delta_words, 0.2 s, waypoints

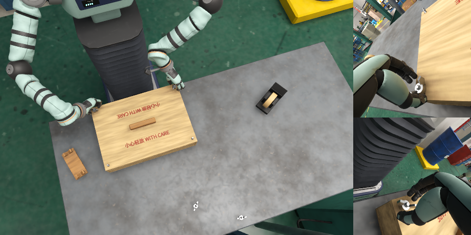R -365 1142 411, 0 100 0, 62 0 79, 33, tips 13 17 105, 17 62 105, 3 62 105. L 1 1142 528, 0 100 0, -81 0 59, 33, tips 13 -16 104, 18 -62 105, 3 -62 105. Base. Camera 2091, 1 95 31, 100 -1 0

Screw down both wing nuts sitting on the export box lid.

R down 5 tipaway 0 open 1t500500500i500500500m500500500 L down 5 open 1t500500500i500501500m501500500
